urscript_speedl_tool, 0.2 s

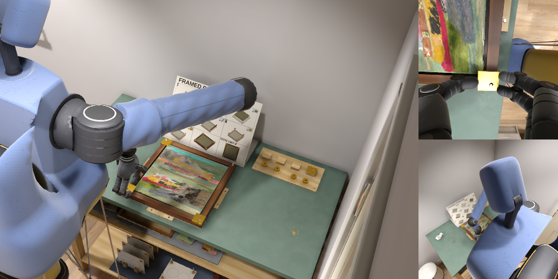R -256 1521 1257, -2 100 -3, -43 -3 -90, 35, tips 0 -30 158, 15 28 160, -15 28 160. Base. Camera 1571, 3 70 72, 100 -5 0

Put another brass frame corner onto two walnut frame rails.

speedl(in_tool([-0.003, 0.001, 0.007, 0.00, 0.00, 0.00]), a=5)
rq_move(202)
set_thumb([0.000, 0.000, 0.000])
set_index([0.000, 0.000, 0.000])
set_middle([0.000, 0.000, 0.000])
set_base([0.000, 0.000, 0.00])
